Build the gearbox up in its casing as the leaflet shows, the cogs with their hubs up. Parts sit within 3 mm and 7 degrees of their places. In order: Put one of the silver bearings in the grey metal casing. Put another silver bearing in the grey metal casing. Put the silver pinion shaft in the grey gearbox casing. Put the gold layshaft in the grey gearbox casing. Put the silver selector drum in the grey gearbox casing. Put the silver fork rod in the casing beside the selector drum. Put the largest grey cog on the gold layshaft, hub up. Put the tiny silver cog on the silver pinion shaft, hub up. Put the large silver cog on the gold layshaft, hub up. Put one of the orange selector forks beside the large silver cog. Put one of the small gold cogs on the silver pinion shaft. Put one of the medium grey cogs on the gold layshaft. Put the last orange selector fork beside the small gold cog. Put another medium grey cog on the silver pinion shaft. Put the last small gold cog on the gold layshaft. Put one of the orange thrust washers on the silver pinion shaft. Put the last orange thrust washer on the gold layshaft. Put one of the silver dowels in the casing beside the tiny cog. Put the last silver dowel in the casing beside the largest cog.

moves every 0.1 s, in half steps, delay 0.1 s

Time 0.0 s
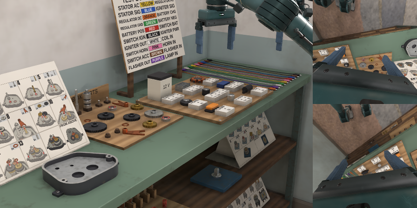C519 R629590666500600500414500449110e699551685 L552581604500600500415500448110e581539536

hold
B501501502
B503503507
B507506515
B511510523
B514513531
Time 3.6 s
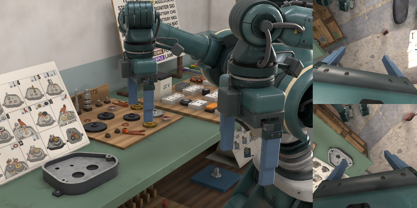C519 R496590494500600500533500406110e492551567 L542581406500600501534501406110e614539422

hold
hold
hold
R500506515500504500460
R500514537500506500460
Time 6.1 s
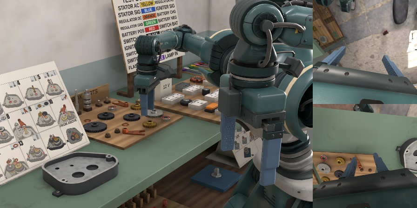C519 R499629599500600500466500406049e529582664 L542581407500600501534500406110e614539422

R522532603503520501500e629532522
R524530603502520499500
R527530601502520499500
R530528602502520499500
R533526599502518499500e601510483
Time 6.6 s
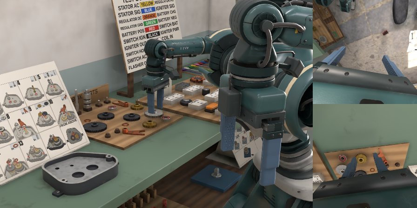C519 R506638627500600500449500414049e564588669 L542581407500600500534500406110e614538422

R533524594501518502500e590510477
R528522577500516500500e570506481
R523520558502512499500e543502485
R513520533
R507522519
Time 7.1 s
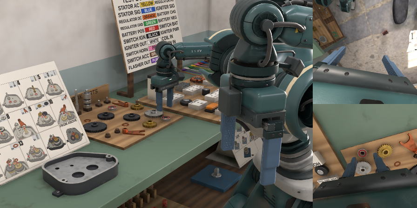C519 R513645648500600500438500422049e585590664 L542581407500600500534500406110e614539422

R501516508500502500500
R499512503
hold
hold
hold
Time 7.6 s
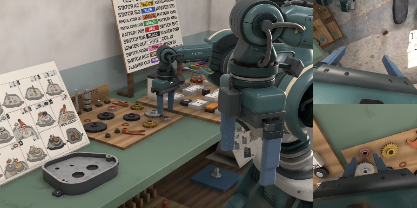C519 R514648649500600500437500422049e587590664 L542581407500600500534500406110e614539422

hold
R500500500
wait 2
R502512499
R503524497
R503526497e504510499
R501522497e502508499
R500514500
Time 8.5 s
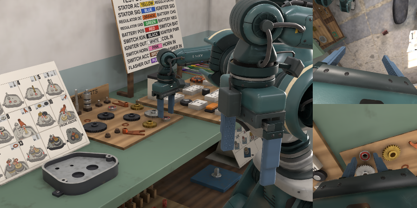C519 R514652649500600500437500422049e587591664 L542581407500600500534500406110e614539422

R500510500
hold
R500502500
hold
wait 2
R500500500498500501460
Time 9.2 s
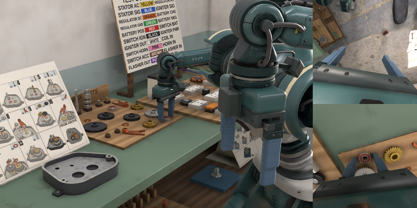C519 R514654649500600500437500422049e587591664 L542581407500600500534500406110e614539422

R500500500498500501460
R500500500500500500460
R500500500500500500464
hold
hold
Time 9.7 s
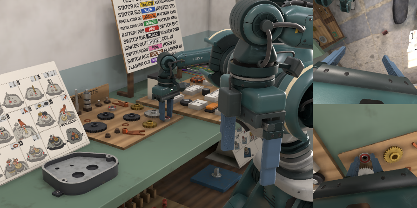C519 R514654649500600499437499422033e587591663 L542581407500600500534500406110e614539422

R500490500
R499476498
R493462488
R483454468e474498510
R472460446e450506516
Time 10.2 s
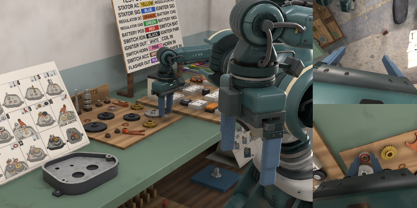C519 R513648647500600499437499422033e587590664 L542581407500600500534500406110e614539422

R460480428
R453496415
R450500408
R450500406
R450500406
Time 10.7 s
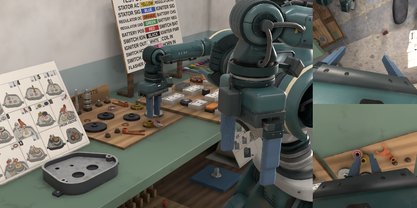C519 R501644625500600500437500422022e565589669 L542581407500600500534500406110e614539422

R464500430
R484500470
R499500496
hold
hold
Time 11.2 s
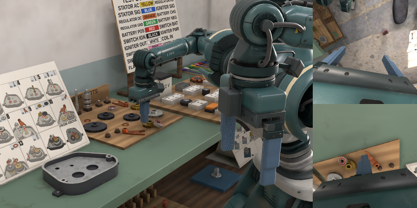C519 R495644614500600500437500423000e546586669 L542581407500600500534500406110e614539422

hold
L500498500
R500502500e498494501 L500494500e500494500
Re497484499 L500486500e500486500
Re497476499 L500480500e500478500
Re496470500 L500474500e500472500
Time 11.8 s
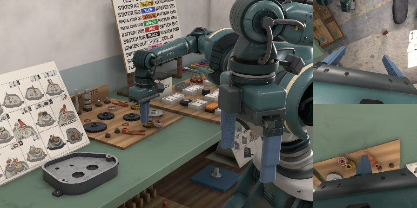C519 R495644614500600500437500422000e546584669 L542579407500600500534500406110e614537422

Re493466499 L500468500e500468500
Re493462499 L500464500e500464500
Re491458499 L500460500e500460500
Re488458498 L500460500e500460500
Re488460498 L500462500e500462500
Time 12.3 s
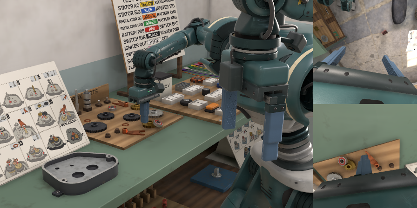C519 R495644614500600500437500422000e544574668 L542570407500600500534500406110e614528422

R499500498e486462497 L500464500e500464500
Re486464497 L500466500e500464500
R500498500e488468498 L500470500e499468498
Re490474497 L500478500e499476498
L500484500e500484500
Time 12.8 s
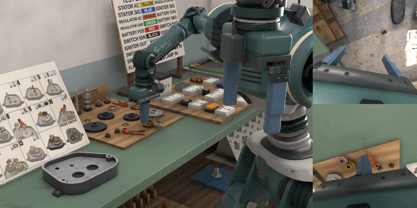C519 R495644614500600500437500422000e541564668 L542561407500600500534500406110e614518422

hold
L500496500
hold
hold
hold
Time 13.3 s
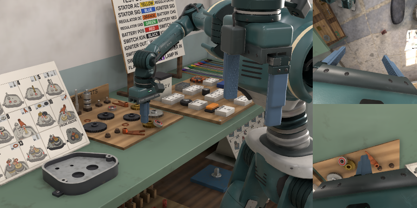C519 R495644614500600500437500422000e540562667 L542558407500600500534500406110e614516422

R501486502501500502540
R505476507501500504540
R511482517501500508540
R518496529504502516540
R526506543507502523533
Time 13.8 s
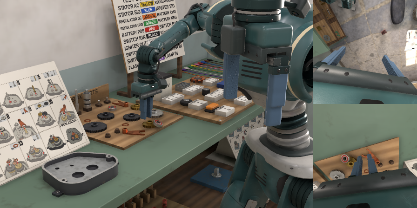C519 R497641616495600501437498423021e545562668 L542558406500600500534500406110e614516422

R531510552508500527500
R534510553509500529500e608490496 Le502500499
R533510549508500527500e601488490
R526510539506500521500e581492487
R517514528506498515500
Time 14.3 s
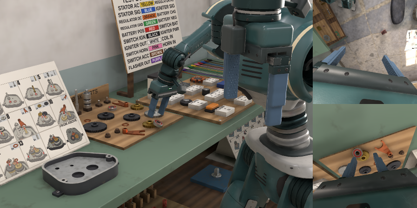C519 R504643629473596508438489422049e571560668 L542558407500600500534500406110e614516422

R509516516
R506516509501500504500
R501514504
R500510500
R500506500
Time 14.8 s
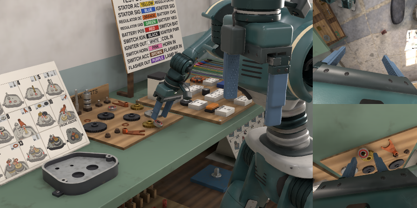C519 R507648633466593510439486422049e578560667 L542558407500600500534500406110e614516422

hold
hold
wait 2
R498508501499500503500
R499516503500500506500
R501518502
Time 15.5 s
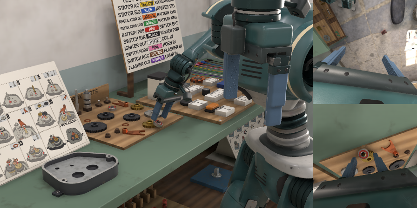C519 R507649633465593510439486422049e578560667 L542558407500600500534500406110e614516422

R500516500499500503500
R500512500
R500508500
R500504500
hold
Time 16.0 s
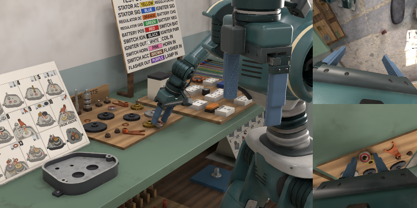C519 R507653633463592510440484422049e578562667 L542558407500600500534500406110e614516422

hold
R500500500
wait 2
R500500500500500500460
R500500500500500500460
R500500500500500500460
R500500500500502500460
hold
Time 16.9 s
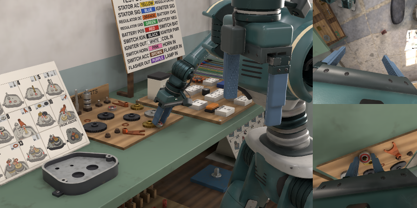C519 R507653633463592510440484422034e577562667 L542558407500600500534500406110e614516422

hold
R499492498e506502498
R499478496e513492499
R492470486499500498500e496494501
R483476468500500496500e464508508
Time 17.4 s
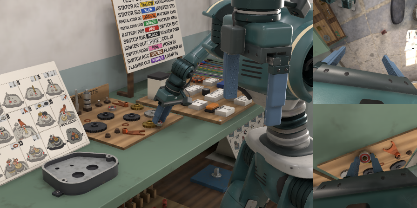C519 R507651633463592510439484422033e579562667 L542558407500600500534500406110e614516422

R468484446500500494500e425516517
R458490426497500493500e370506515
R453492413496500491500e329490503
R450494408497500488500e322490487
R449494404495500487500
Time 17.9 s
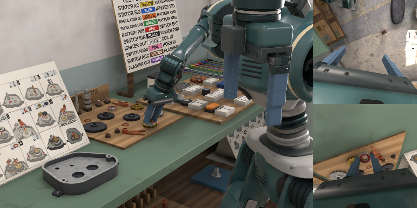C519 R498646617468594509438487423033e552562669 L542558407500600500534500406110e614516422

R450492406496500489500
R450490406496498491500
R450492406496498489500
R450492408497500488500
R447490405497500488500
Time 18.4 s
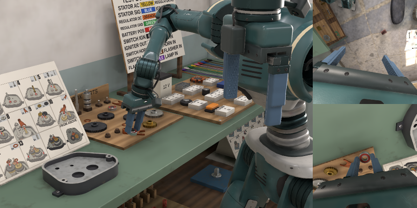C519 R484644592479598506437491423033e514562655 L542558407500600500534500406110e614516422

R447490405496500489500
R448492407496498491500
R450492408496498491500
R450492408497500488500
R449492409497500488500
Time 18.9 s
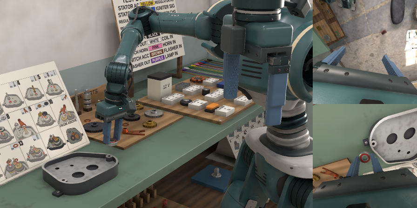C519 R470642566489599504437496423033e492561632 L542558407500600500534500406110e614516422

R448492407496498491500
R452494412496498491500
R454496417496500491500
R463506433497500493500
R472524451
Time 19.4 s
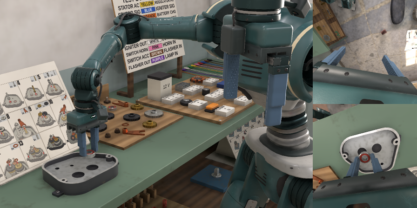C519 R456640542500600502437501423033e482563608 L542558406500600500534500406110e614516422

R482532471499500498500
R490530487
R497520497
R500514500
R500508500
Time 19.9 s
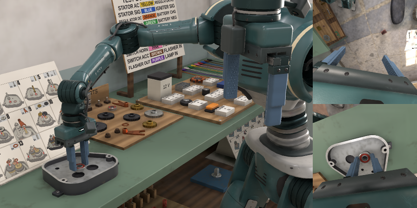C519 R452647535503600501437502422033e481568598 L542558407500600500534500406110e614516422

hold
hold
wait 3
R498502501
R497506503
R497508503
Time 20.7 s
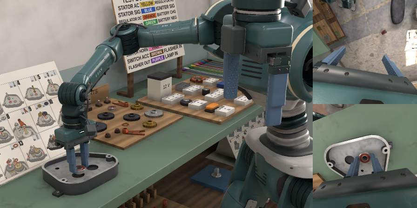C519 R451648535502600501437502422033e481569598 L542558407500600500534500406110e614516422

R497508503
R497508503
R496508501502500499500
R496506501
R498504501
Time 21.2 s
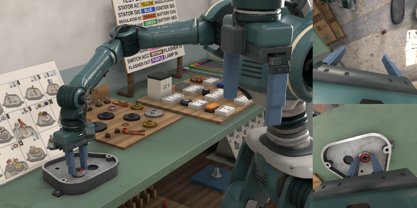C519 R450650535503600502437503423033e481570597 L542558407500600500534500406110e614516422

R500504500
R500504500
R500504500
hold
R500504500
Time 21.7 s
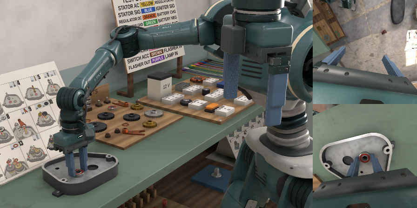C519 R450651536503600502437503423033e482571597 L542558407500600500534500406110e614516422

R500508500
R500508500
Re499494498
hold
hold
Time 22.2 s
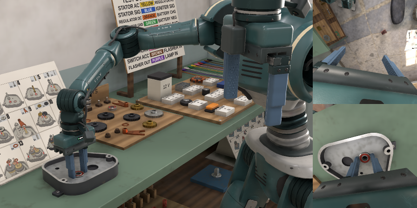C519 R450653536503600501437503423033e482571596 L542558407500600500534500406110e614516422

hold
R500500500500500500510
hold
hold
hold
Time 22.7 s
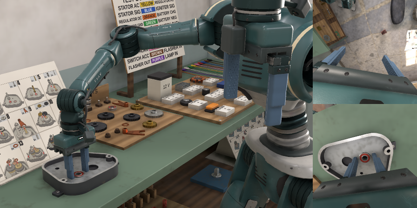C519 R450653536503600502437503423043e481570596 L542558407500600500534500406110e614516422

R500492500
R501476502
R503458514
R507450534500502500500
R510458558500504500500
R516480578500506500500
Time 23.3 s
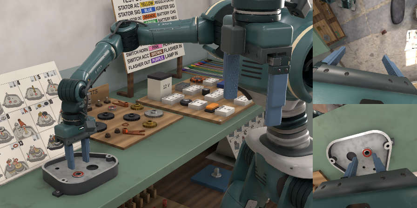C519 R451645539502600501436503423043e481566602 L542558406500600500534500406110e614516422

R520496593500506500506
R523500601500506500500
R522500605500508500500
R523502607500508500500
R522504605500508500500
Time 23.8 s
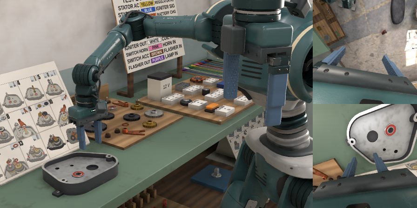C519 R457642564502600501432502427049e489563626 L542558407500600501534500406110e614516422

R520502608500508500500e556490581
R518502609502508499500
R514502606500508500500
R511504610500508500500
R509502608500508500500
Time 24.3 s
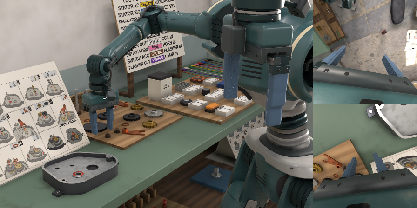C519 R462643593501600500426501432049e505561648 L542558406500600500534500406110e614516422

R507502609502508499500
R505502610502508499500
R502504609501508502500
R499504610501508502500
R496504609500508500500
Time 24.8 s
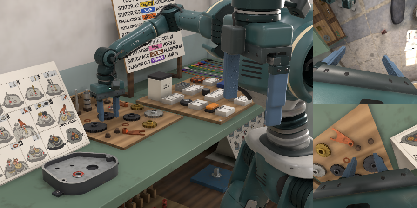C519 R464644623501600500422501438049e522562661 L542558407500600500534500406110e614516422

R494502608500508500500
R492502609501508502500
R492504609503508501500
R491504607502508499500
R490504605500508500500
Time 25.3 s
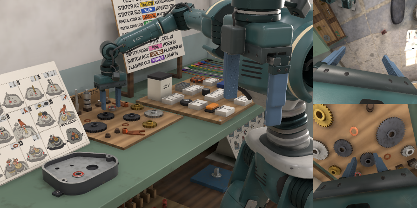C519 R463644653500600500417500444049e531561664 L542558407500600500534500406110e614516422

R493506595500506500500
R494506576501504502500
R494510550501504502500
R498516527
R499518513
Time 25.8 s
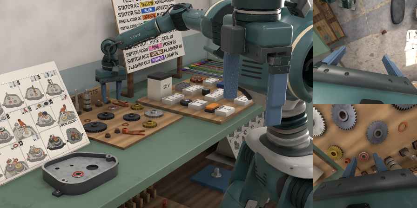C519 R461646675500600499414500449049e529562664 L542558407500600500534500406110e614516422

R500516506
R500510500
hold
hold
hold
